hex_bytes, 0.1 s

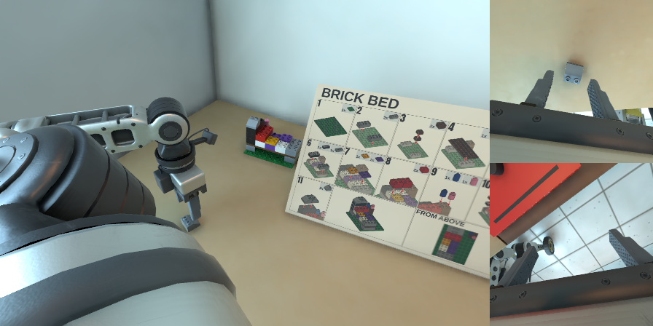R 583 284 -320, 0 100 0, 58 0 -81, 110. L -123 407 339, 0 100 0, 62 0 -78, 53. Base. Head 54 40. Camera 469, 0 65 76, 100 0 0

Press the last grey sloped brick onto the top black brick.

8008008008008008000007F180581080681582B83A800800800800800
